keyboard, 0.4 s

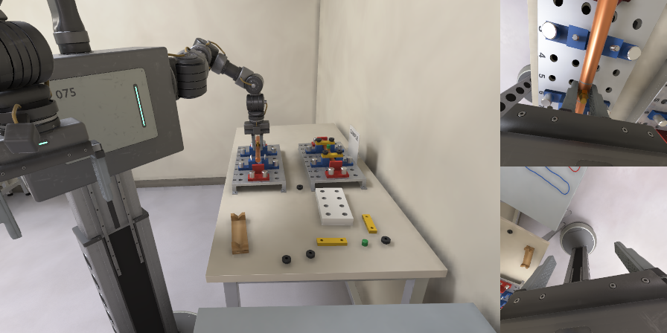R -283 221 352, 0 100 0, -71 0 -70, 110. L 6 500 1236, 0 100 0, 100 0 -2, 21. Camera 611, -3 43 90, 100 6 0

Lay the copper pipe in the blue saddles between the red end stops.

L> f7 w1 x21
